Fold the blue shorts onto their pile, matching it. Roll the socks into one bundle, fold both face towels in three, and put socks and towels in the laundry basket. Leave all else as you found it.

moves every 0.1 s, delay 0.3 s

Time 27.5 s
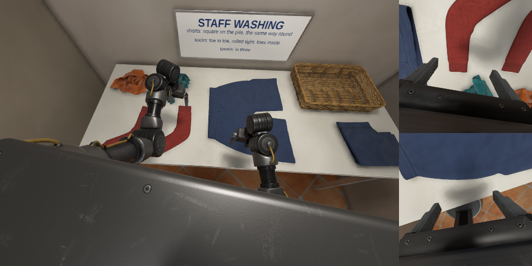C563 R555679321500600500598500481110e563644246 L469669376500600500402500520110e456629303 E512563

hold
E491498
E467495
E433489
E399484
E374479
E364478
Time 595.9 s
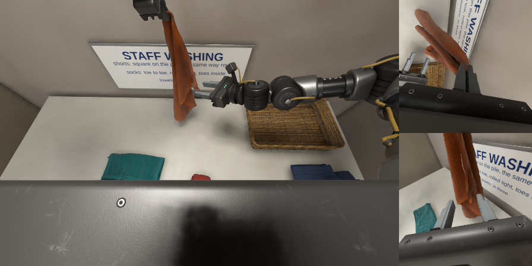C563 R502617355421538548551498586046e617569318 L478562369514582556499444583003e411498311 E500563

hold
R497501502
R494503504
R492504506
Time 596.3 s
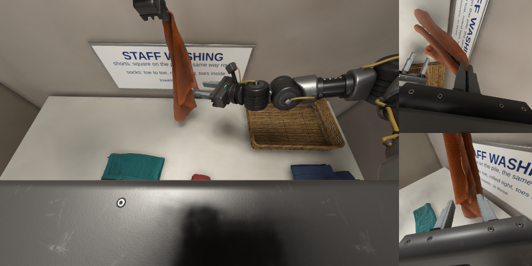C563 R502617355421538548551498586046e617569318 L478562369514582556499444583003e411498311 E500563

R491505507
R490505508
R490506508
R491505507
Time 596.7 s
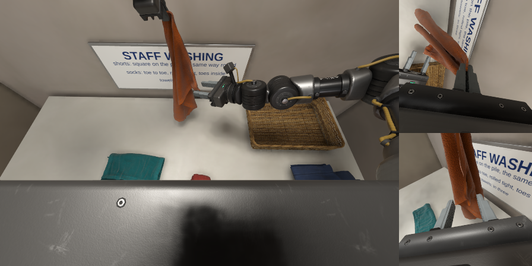C563 R499618357421538548551498586046e614571319 L478562369514582556499444583003e411498311 E500563

R493504506
hold
hold
hold
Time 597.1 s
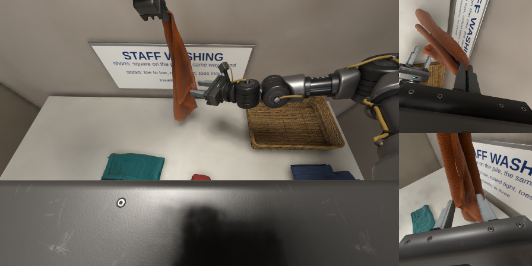C563 R496620360421539548551498586046e611572321 L478562369514582556499444583003e412498311 E500563

R500500500501500500492
R500500500
R500500500500500500492
R500499500500500500492
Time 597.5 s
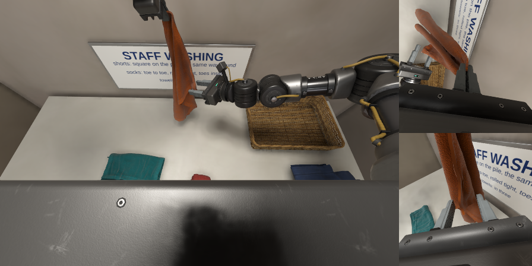C563 R495621360421538548551498586042e610572321 L478562369514582556499444583003e411498311 E500563

R500499500500500500492
R500500499500500500491
hold
hold
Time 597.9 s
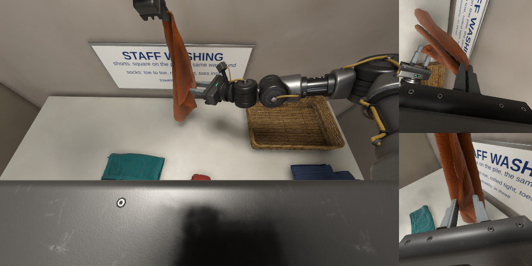C563 R495621360421538548551498586026e610573321 L478562369514582556499444583003e412498311 E500563

R500500500500500500492
hold
R500499500500500500494
hold
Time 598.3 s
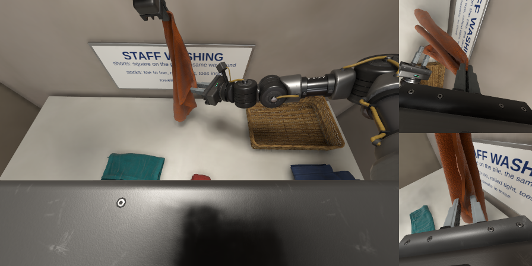C563 R495621360421538548551498586013e610573321 L478562369514582556499444583003e411498311 E500563

R500499500500500500497
hold
hold
hold
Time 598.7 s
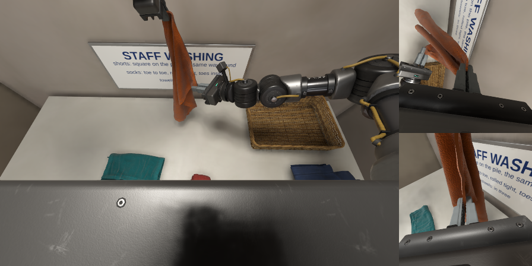C563 R495621360421538548551498586003e610572321 L478562369514582556499444583003e411498311 E500563

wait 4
R509494502502500496500 L498501500
R517489504503500491500e509473501 L496503501499501499500
R523484506504499488500e510464501 L494504501
R522484507503498487500e508462501 L494505502499501498500
R521485507503498488500e507463500 L494506502499500499500
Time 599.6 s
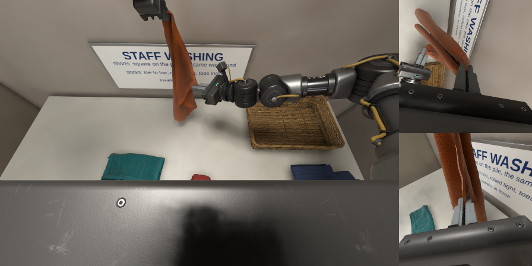C563 R497619361422540549551495586003e612569321 L478562369514582556499444583003e411498311 E500563

R520484507503498488500e506464500 L495506502499500499500
R520485506503498488500 L496505502499501499500
R520485506503497487500 L496505501499501499500
R518484506503497488500 L496505501499501499500
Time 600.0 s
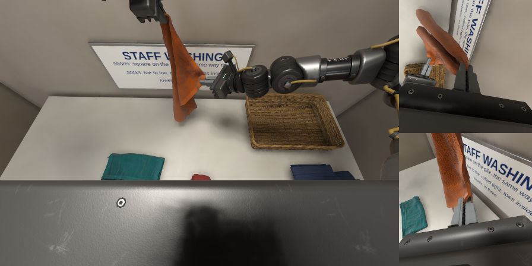C563 R505614364428549549548483586003e615555321 L476565370516582554499445584003e408500312 E500563

R516484506503497488500 L496507501499501499500
R514485506502497488500 L496507502499501498500
R513484506502497488500 L496507503
R513484506502497488500 L496507503499500499500
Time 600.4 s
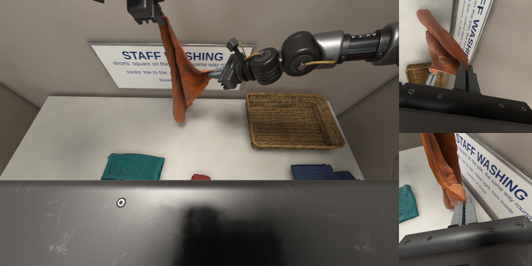C563 R513607366435558549541473587003e616543320 L474566371518583553499447584003e405502312 E500563

R512485506502497488500 L497507502499500499500
R512485506502497489500e492471498 L498507501499501499500
R511485505502497489500 L498508502499501499500
R511484505502496489500 L497508502499501498500
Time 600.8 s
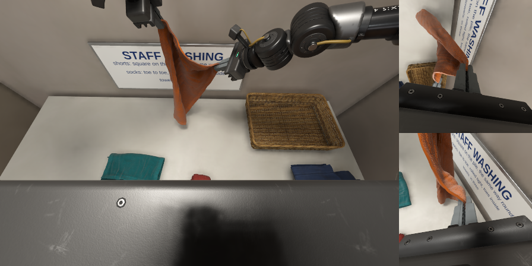C563 R518601368443566548533464587003e614532319 L473569372519584551499448585003e403505313 E500563

R510484505502496488500 L497509502
R510484506501496488500 L497509502499501498500
R509484505501497489500 L498510503
R509484505501497489500 L497509503499501499500
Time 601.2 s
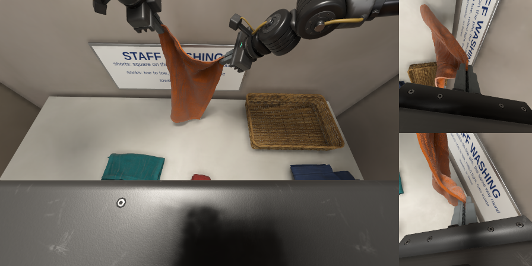C563 R522596371451573548523458588003e611523318 L472573372522584550499449586003e401508314 E500563

R508484505501497489500 L498510503499501499500
R507484505501497489500 L498510502
R507484505500497489500 L498510502499500498500
R505484505500497489500 L498510503499500498500
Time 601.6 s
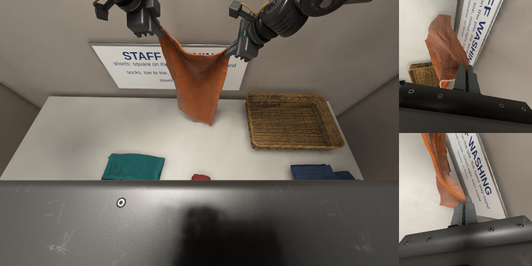C563 R526590373460579547513454588003e607514317 L471577374524584549499450587003e399511315 E500563

R505485505500497490500 L498510503499501498500
R502490503501498493500 L499507502
L500503500
hold
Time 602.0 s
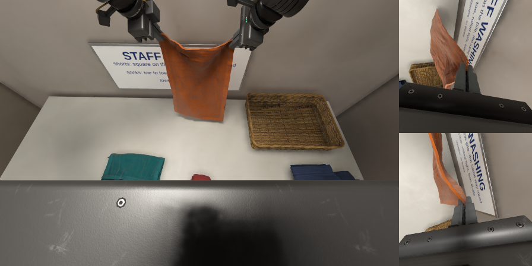C563 R528584375470584546502453588003e601507316 L470581375526584547498452587003e398515316 E500563

hold
hold
hold
R500500500 L500500500499500500500
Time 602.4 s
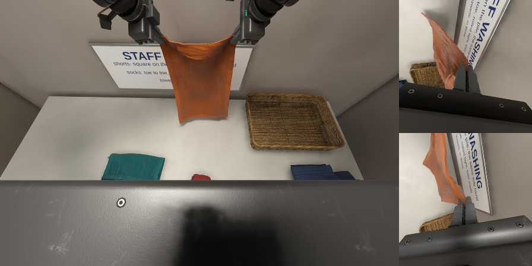C563 R529582375473585546499452588003e600506315 L470582375527584547499452588003e397516316 E500563

hold
hold
hold
hold
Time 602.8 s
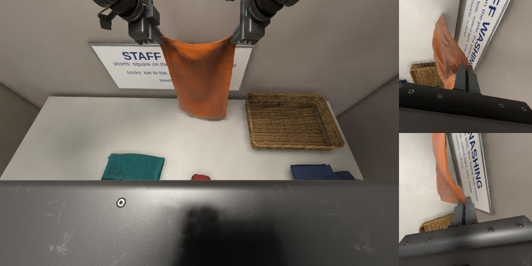C563 R529582376473584546500452588003e600506315 L470582375526585546499452588003e398516316 E500563

hold
hold
hold
hold
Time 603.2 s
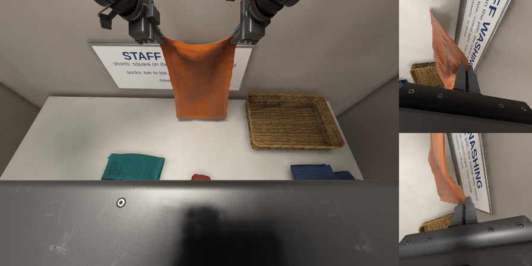C563 R529582376473584546500452588003e600506315 L470582375526585546499452588003e397516316 E500563

hold
hold
hold
hold
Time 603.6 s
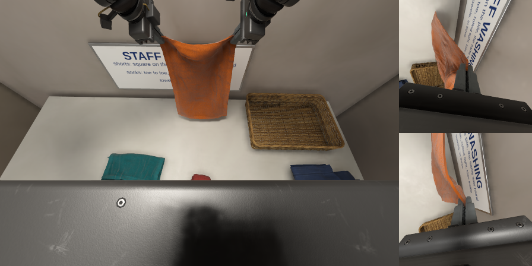C563 R529582376473584546500452588003e600506315 L470582375526585546499452588003e398516316 E500563

hold
hold
hold
hold
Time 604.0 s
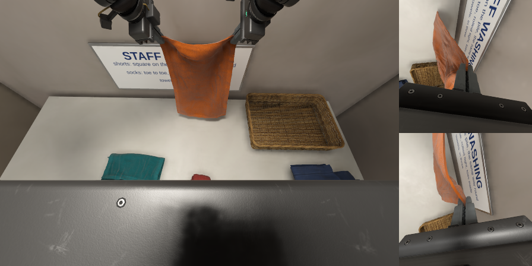C563 R529582376473584546500452588003e600506315 L470582375526585546499452588003e397516316 E500563

hold
hold
hold
hold
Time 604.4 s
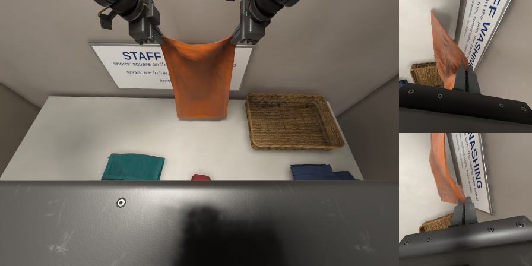C563 R529582376473584546500452588003e600506315 L470582375526585546499452588003e397516316 E500563

hold
hold
hold
hold
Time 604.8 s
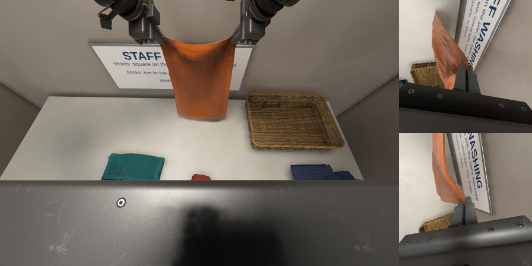C563 R529582376473584546500452588003e600506315 L470582375526585546499452588003e397516316 E500563

hold
hold
hold
hold
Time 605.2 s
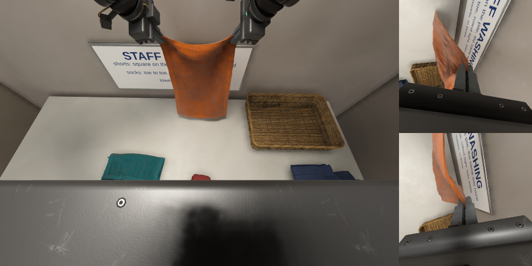C563 R529582376473584546500452588003e600506315 L470582375526585546499452588003e397516316 E500563

hold
hold
hold
hold
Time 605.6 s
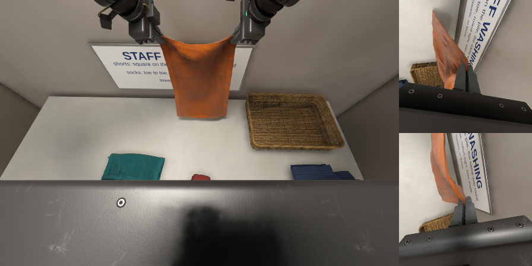C563 R529582376473584546500452588003e600506315 L470582375526585546499452588003e397516316 E500563

hold
hold
hold
hold
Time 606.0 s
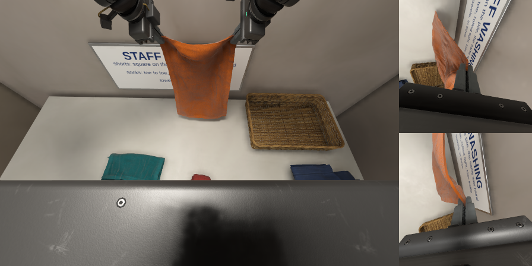C563 R529582376473584546500452588003e600506315 L470582375526585546499452588003e397516316 E500563

hold
hold
hold
hold
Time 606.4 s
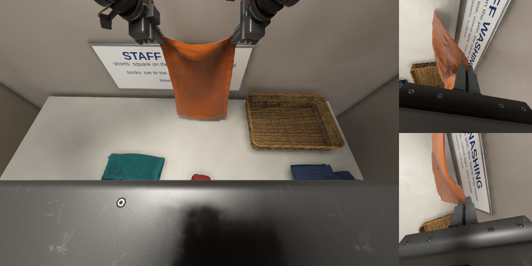C563 R529582376473584546500452588003e600506315 L470582375526585546499452588003e397516316 E500563

hold
hold
hold
hold
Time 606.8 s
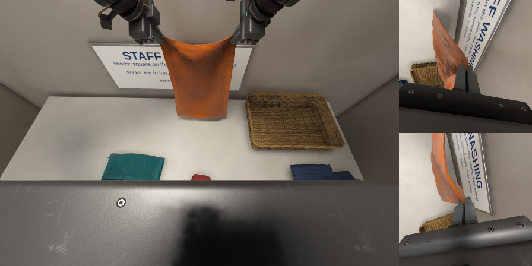C563 R529582376473584546500452588003e600506315 L470582375526585546499452588003e397516316 E500563

hold
hold
R500503499499499500500 L498503499499500501500
R499506499498499499500 L496506499
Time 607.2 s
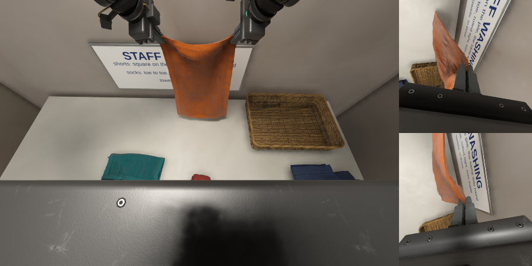C563 R529582376473584546500452588003e600506315 L470582375526585546499452588003e397516316 E500563

R499509499498500499500e495501502 L495509499498499501500
R499510499498500499500 L495510499498499501500
R500511498498500499500 L495511498497499501500e500501500
R500511497497500499500 L495510497497500501500
R500511496 L497510496497500500500
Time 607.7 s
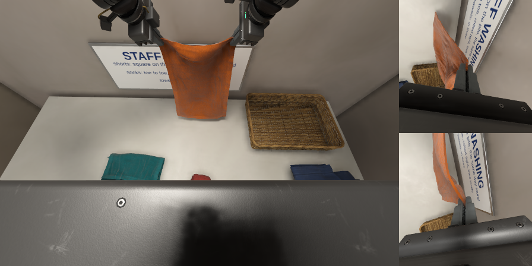C563 R528585375473586544499454589003e598506316 L469585375525586545499454589003e397517316 E500563

R500511496497500500500 L497511496497500500500
R500512496497500500500 L497512496497500500500
R500512497497500500500 L498513496497500501500
R500513496497500500500 L499514495497500501500
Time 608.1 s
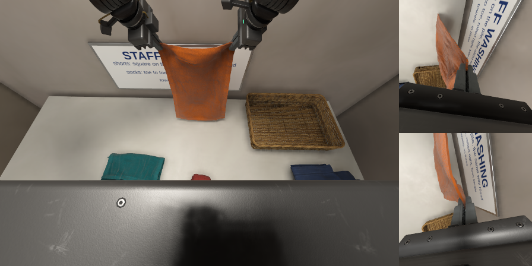C563 R528589374474587542499456590003e598508318 L467589374525587542499457590003e397518317 E500563

R500514494497500500500 L500514494497500500500
R500515491497499500500 L500514491497500500500
R500516488496499500500 L500515489496500500500
R500516486496500500500 L499516486496500500500
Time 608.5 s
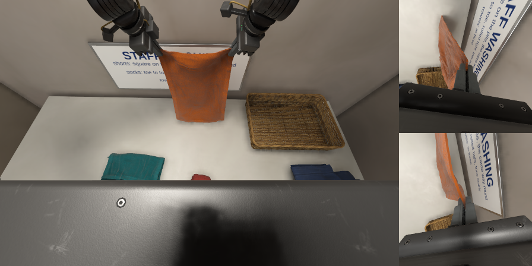C563 R529594373474589538499460592003e598511319 L467594372524589538499461592003e397520318 E500563

R500516485496500500500e500504502 L499517484496500499500
R500517482496500500500 L499518482496500499500
R499518480496499500500 L500519480495500499500
R500519478496500501500 L500519478495500499500
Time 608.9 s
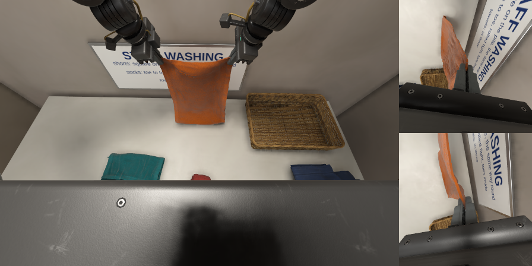C563 R529600369474590534499464593003e598514320 L466600368524591534499465594003e395524318 E500563

R500519478495500501500 L501518477496500500500
R501519477495500501500 L501519477496500500500e497508501
R501520476495499500500 L500520476495500500500e498507501
R501520474496499500500 L499520475495500499500
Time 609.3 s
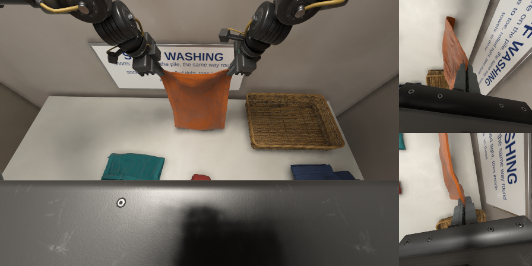C563 R529607361474592529499469595003e600517321 L467607360525592529499470595003e394528319 E500563

R499521474496500501500 L500520474495501499500
R499521473495500501500 L500521473495501499500
R500520474495500501500e501511503 L500521473495500499500
R501520474495500501500 L500520474495500499500
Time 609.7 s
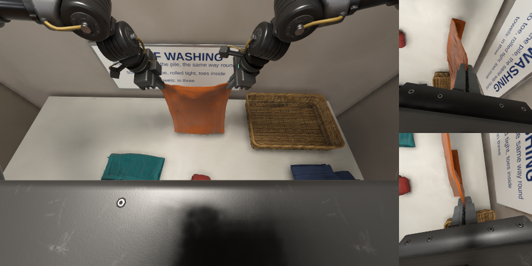C563 R529615352473593524498475597003e601522322 L466615351526593524498475597003e392532319 E500563

R500520473495500501500 L500520474496500499500
R500521474495500501500 L500520474496500499500
R500520475496499501500 L500520475496500499500
R500520476496499501500 L500520476495500499500e499512501
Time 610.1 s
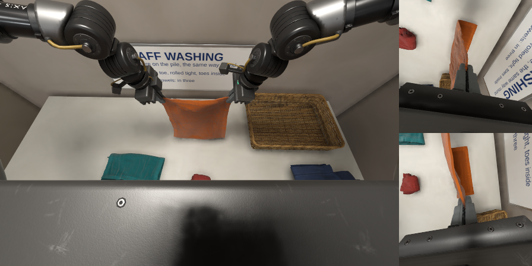C563 R529623342472594518499481598003e601527324 L467623341527594518499481598003e391537319 E500563

R500520477496500501500 L500520477495500499500
R500519478495500500500 L500519478495500499500
R500519479496500501500 L501518479496500499500
R500518481496500501500e498514503 L500519480496501499500
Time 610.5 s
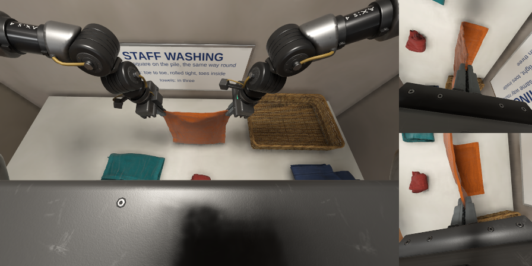C563 R529631332471595513498486599003e602533325 L467631331528595513498487599003e390543320 E500563

R500519481496500501500 L500519481496501499500
R501518482496500500500 L500518482496500499500
R500518482496500501500 L500518482496500500500
R500518483496500501500 L500518483496500500500
